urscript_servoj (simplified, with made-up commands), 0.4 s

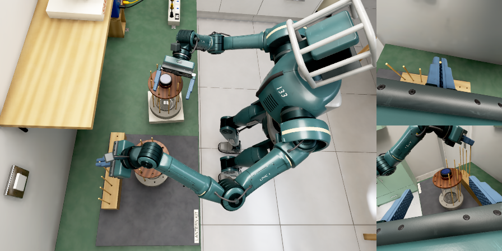R joints 60 13 -34 96 -98 65 -20, 512 72 1206, 20 94 -28, 98 -21 0, 110. L joints 77 39 -48 69 -133 66 21, 726 333 1161, 81 1 -59, 1 -100 0, 3. Torso joints 426. Base. Camera 499 523 1972, -6 -39 -92, -100 -4 9
right: servoj([1.0489, 0.2349, -0.5967, 1.6732, -1.7127, 1.1363, -0.3500])
right: rq_move(0)
left: servoj([1.3357, 0.6766, -0.8316, 1.2130, -2.3211, 1.1483, 0.3664])
left: rq_move(249)
set_torso([0.426])
set_base([0.000, 0.000, 0.0000])

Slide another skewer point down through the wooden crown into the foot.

left: servoj([1.4588, 0.7455, -0.7899, 1.2964, -2.2503, 1.3310, 0.3526])
left: rq_move(254)
